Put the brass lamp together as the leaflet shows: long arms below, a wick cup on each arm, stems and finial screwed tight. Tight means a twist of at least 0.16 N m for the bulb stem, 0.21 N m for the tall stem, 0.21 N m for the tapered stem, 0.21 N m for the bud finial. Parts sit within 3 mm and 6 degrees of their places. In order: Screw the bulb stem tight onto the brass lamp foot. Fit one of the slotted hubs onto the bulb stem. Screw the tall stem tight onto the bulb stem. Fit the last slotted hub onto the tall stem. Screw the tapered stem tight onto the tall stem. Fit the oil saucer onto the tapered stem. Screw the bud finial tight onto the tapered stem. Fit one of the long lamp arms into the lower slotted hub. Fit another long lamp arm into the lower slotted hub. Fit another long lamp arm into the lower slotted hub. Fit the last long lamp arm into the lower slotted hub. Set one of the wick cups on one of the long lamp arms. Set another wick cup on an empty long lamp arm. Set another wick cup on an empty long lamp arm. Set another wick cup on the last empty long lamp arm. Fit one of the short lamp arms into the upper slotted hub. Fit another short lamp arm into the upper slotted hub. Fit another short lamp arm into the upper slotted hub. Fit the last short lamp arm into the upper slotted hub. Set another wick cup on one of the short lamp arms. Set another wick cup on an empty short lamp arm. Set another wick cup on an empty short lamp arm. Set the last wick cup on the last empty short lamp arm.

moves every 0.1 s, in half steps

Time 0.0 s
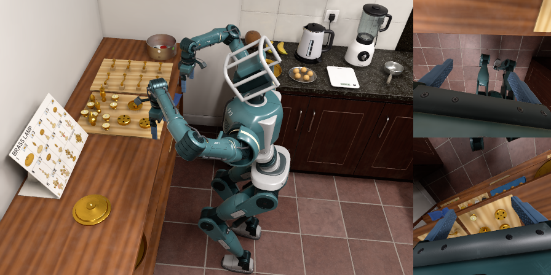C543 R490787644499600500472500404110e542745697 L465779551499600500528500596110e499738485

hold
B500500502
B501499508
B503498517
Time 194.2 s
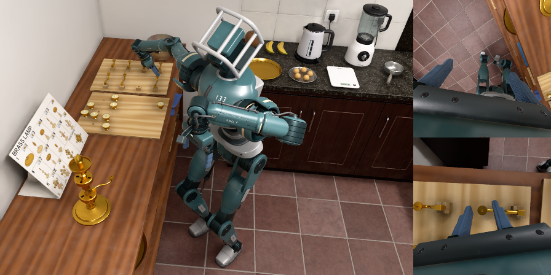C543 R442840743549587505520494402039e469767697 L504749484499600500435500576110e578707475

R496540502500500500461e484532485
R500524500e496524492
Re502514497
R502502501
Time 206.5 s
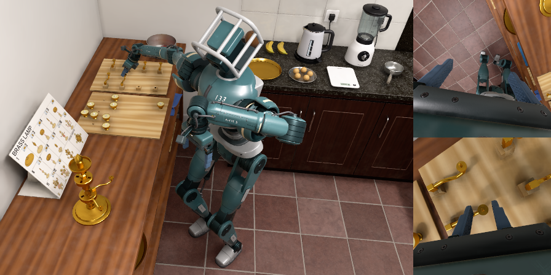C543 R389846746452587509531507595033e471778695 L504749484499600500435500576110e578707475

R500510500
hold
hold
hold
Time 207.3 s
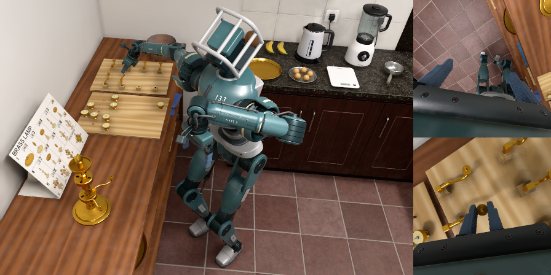C543 R389838745452587510532507595021e475774697 L504749484499600500435500576110e578707475

R496442438e549470519
R494444405500496500500e553470517
R493446387e546466513
R495448378497496500500e534470509
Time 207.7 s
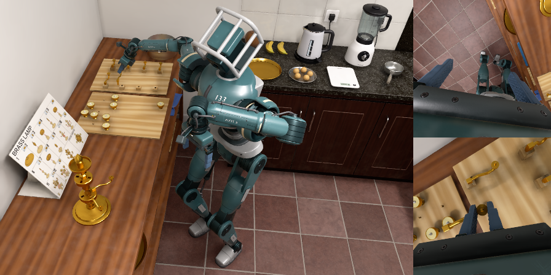C543 R388826724452587510530506595021e485767700 L504749484499600500435500576110e578707475

R494450373497494500500e521474506
R494454373498494499500e512476504
R496456371498494499500e500480503
R494458370498492499500e489484501
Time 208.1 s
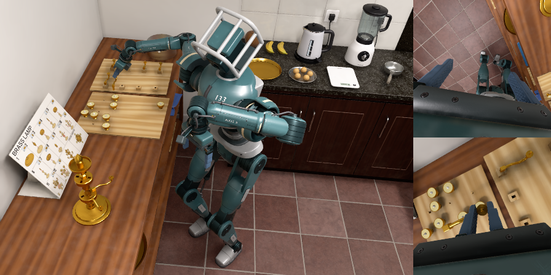C543 R387816697452587507526506596021e488761702 L504749484499600500435500576110e578707475

R494460370500492500500e477486500
R495460368500492500500e464490497
R497464369500490500500e454492494
R497466369500490500500e443492491
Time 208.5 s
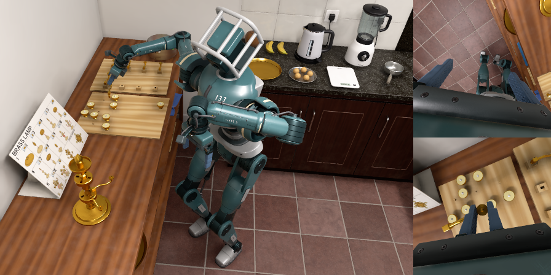C543 R386808669451587505520505598021e481759701 L504749484499600500435500576110e578707476

R497468369500490500500e436496487
R498470368500488500500
R497474369500486500500
R495478368501484498500
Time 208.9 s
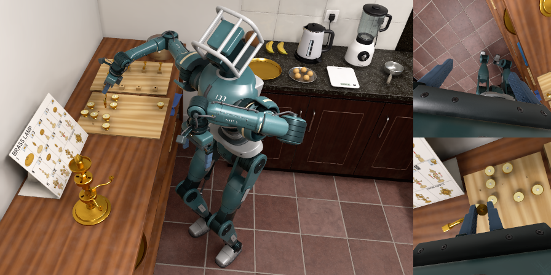C543 R385801641451587501511505599021e465757697 L504749484499600500435500576110e578707475

R495482368501484498500
R494486367500484500500
R492492366500482500500
R492496366500480500500
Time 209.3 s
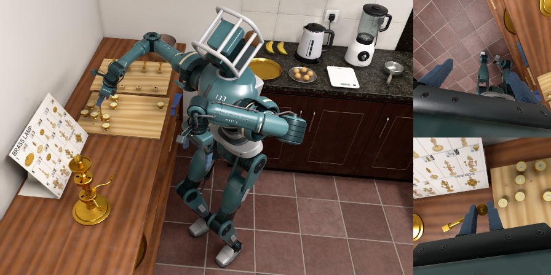C543 R383799612452587496498503600021e444753684 L504749484499600500435500576110e578707475

R491502364500480500500
R488508365502478501500
R485514368500478503500
R485518368500478503500e442494397
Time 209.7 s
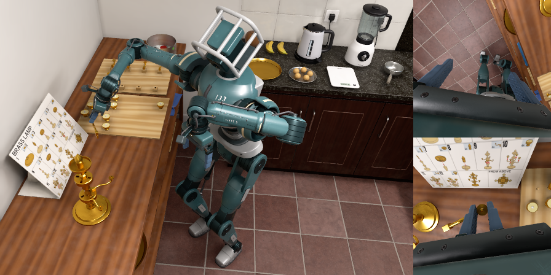C543 R381801583452587489482502598021e426751664 L504749484499600499435500576110e578707475

R484522367500478500500e449492390
R482524368500480500500
R480528371500480503500
R480532371500480503500
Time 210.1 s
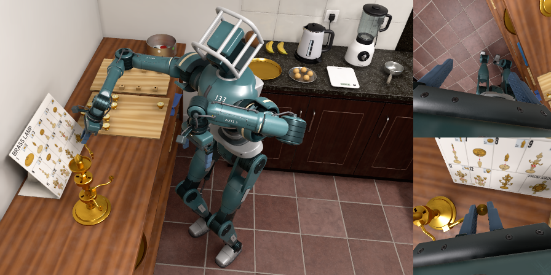C543 R377807554453587484468500595021e417751640 L504749484499600500435500576110e578707476

R482536378499482502500
R483540387499484502500
R485538416499490502500
R489534450499494502500
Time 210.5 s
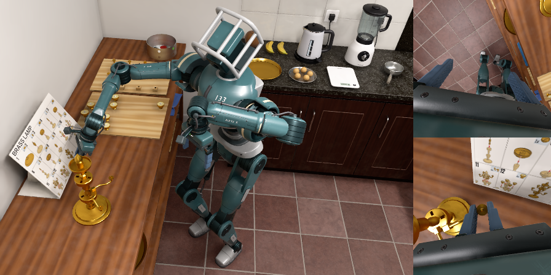C543 R374815532455587479459500591021e416756617 L504749483499600500435500576110e578707476

R493520479
hold
R498500503
hold
hold
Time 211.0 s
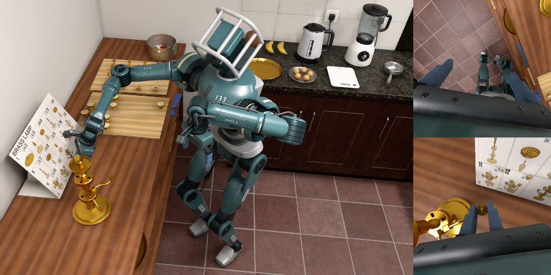C543 R373817531455587479458500591021e416757615 L504749484499600500435500576110e578707476

hold
R496502479
R494504459499500502500
R497506456
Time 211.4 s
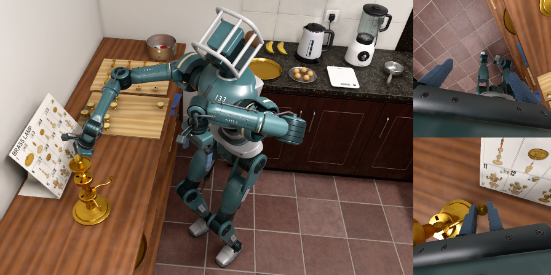C543 R373818526455586479458500591021e417758610 L504749484499600500435500576110e578707476

R497506469
R498508483
R499510494
R500512500
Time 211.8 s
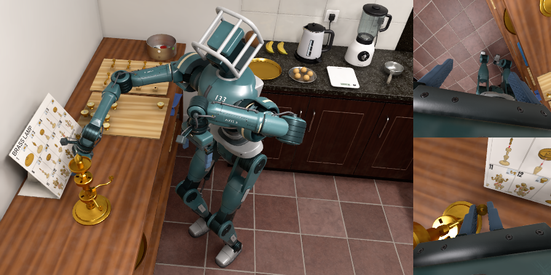C543 R372820522454586478458501591021e418760606 L504749484499600500435500576110e578707476

R500512500
R500510500
hold
hold
hold
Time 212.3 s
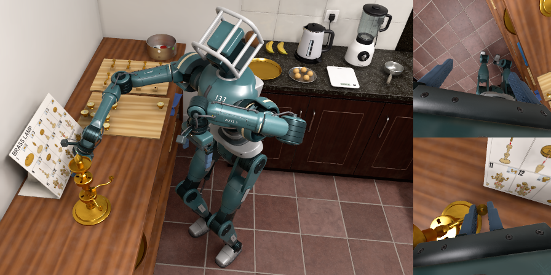C543 R372822522454586478458501591021e418760605 L504749484499600500435500576110e578707476

R500510500
R500520500
R500516500
R500504500502500501514
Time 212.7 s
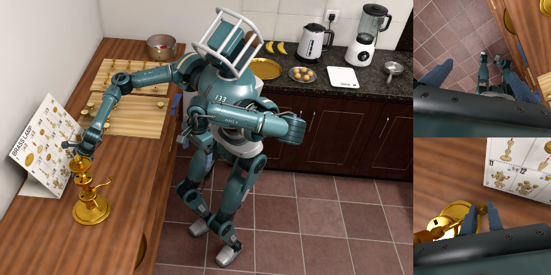C543 R372824522454586478458501591021e418762605 L504749484499600500435500576110e578707475

hold
hold
hold
R500496500
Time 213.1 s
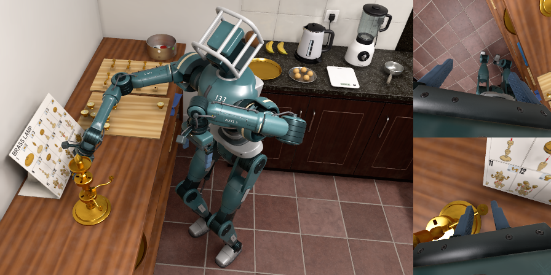C543 R372824522454586479458500591035e418762605 L504749484499600500435500576110e578707475

R499478502
R501460508501500496500e496472512
R503460541510500478500
R508470573518500461500
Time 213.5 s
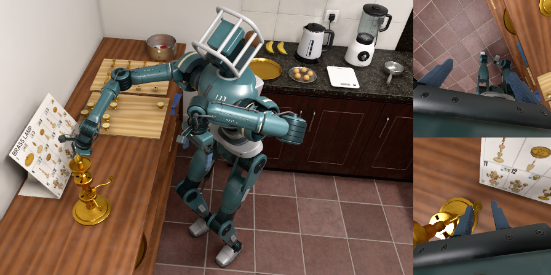C543 R373817528463591483458500591035e418757607 L504749484499600500435500576110e578707475

R510478574520500459500
R511482557516500467500
R508490529508500481500
R503496510
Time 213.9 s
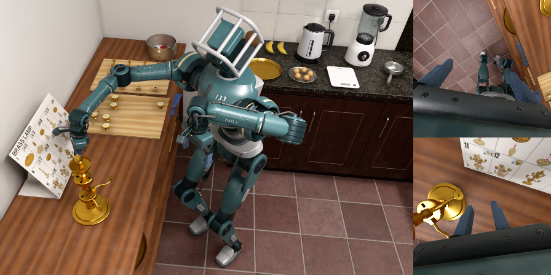C543 R375814538482598491458500591035e417755611 L504749484499600500435500576110e578707475

R500502503
hold
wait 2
B498498500
B492492500
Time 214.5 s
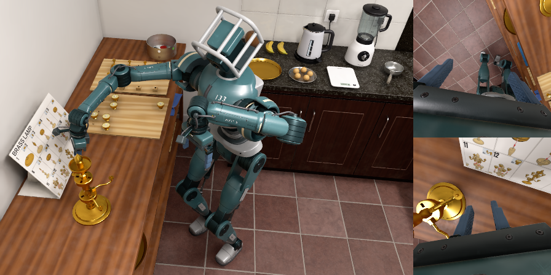C543 R375814539482598491458500591035e417755611 L504749484499600500435500576110e578707476

B483483499
B475476498
B471472498
B472472499
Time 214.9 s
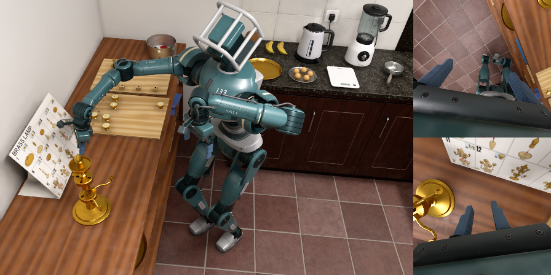C543 R376814553482598491458500591035e418755625 L505749497499600500435500576110e579707489

B476476499
B484484499
B493493499
hold
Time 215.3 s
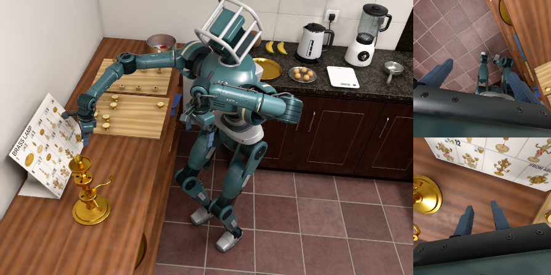C543 R376814564482598491459501591035e419755636 L505749509499600499436500577110e579707499

hold
hold
hold
hold
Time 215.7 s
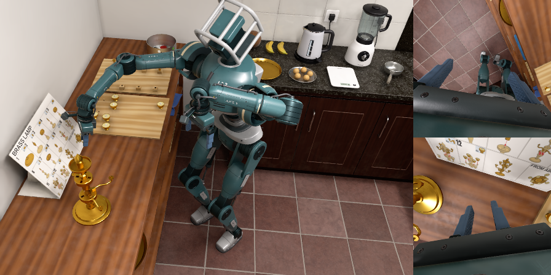C543 R376814563482598491459500591035e419755635 L505749507499600500436500577110e579707499

hold
R497484526500502500500
R496464556499506502500
R496448589498510503500
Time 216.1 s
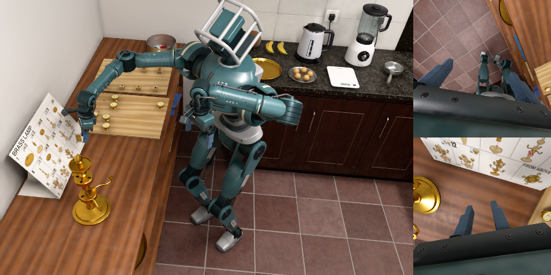C543 R376811569481598492461500592035e418753642 L505749507499600500436500577110e579707499

R498444608498514503500
R499448622498516503500
R504454626498514503500
R506462630498516503500
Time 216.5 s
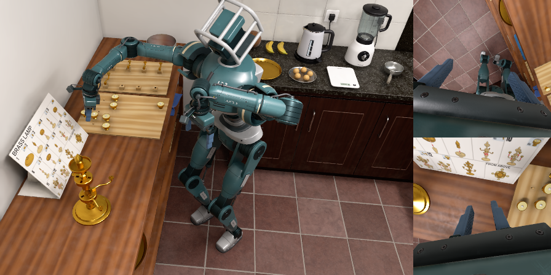C543 R376800594477597491470502595035e420749667 L505749507499600500436500577110e579707499

R508470631498516503500
R509478633499516504500
R511486634499518504504
R512496635499518504500
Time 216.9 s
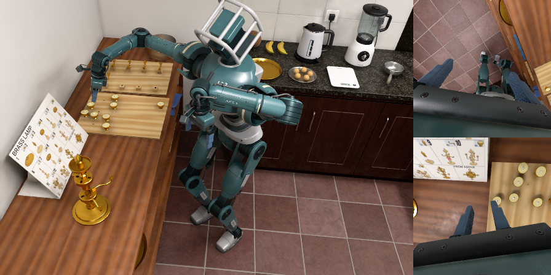C543 R378795622473596493482503598038e431750691 L505749507499600500436500577110e579707499

R509502636498518506500
R509510636498516506500
R509516636499516504500
R506522633499518504500e587514564
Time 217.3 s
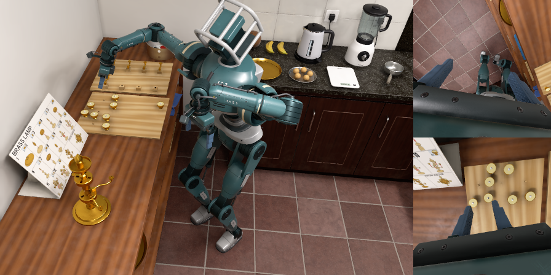C543 R380796652468594495495504600039e448753710 L505749507499600500436500577110e579707499

R504526629499518507500e584516552
R503532631499516507500e580514544
R500534631499516507500e575512534
R495540631501516506500e566510527
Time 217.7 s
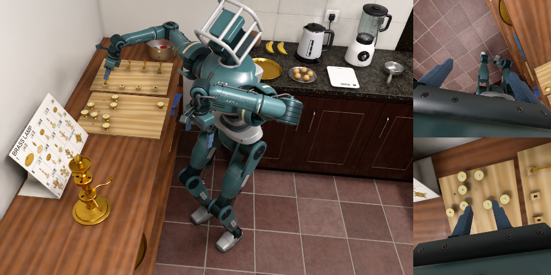C543 R381803680463593498507505600039e466756720 L505749508499600500436500577110e579707499

R491544626499516507500e552506518
R488548627499516507500e541510512
R484548626501514508500e529508508
R480552625502514507500e513508503
